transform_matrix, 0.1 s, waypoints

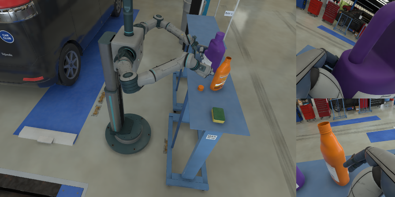R 581 -144 1166, 16 69 -71, 96 -27 -5, 72, tips 15 4 122, 24 92 122, 7 91 123, -9 31 78, -18 32 70. L 643 189 1061, 40 -82 -40, -90 -44 0, 79, tips 15 -3 123, 21 -98 121, 4 -96 123, -12 -94 120, -28 -103 97. Camera 373 -1104 1845, -10 68 -73, 98 19 4
right matrix: 0.227 0.961 0.155 0.581 0.670 -0.270 0.692 -0.144 0.707 -0.053 -0.705 1.166; gripper: 0.072; thumb: 0.015 0.004 0.122; index: 0.024 0.092 0.122; middle: 0.007 0.091 0.123; ring: -0.009 0.031 0.078; little: -0.018 0.032 0.070
left matrix: 0.171 -0.900 0.400 0.643 -0.361 -0.435 -0.825 0.189 0.917 -0.003 -0.400 1.061; gripper: 0.079; thumb: 0.015 -0.003 0.123; index: 0.021 -0.098 0.121; middle: 0.004 -0.096 0.123; ring: -0.012 -0.094 0.120; little: -0.028 -0.103 0.097

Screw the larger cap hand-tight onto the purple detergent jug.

right matrix: 0.120 0.981 0.149 0.629 0.492 -0.190 0.850 -0.190 0.862 -0.029 -0.506 1.115; gripper: 0.073
left matrix: 0.178 -0.892 0.416 0.649 -0.365 -0.453 -0.814 0.201 0.914 -0.007 -0.406 1.062; gripper: 0.064; thumb: 0.017 -0.046 0.113; index: 0.021 -0.081 0.124; middle: 0.004 -0.077 0.122; ring: -0.012 -0.088 0.120
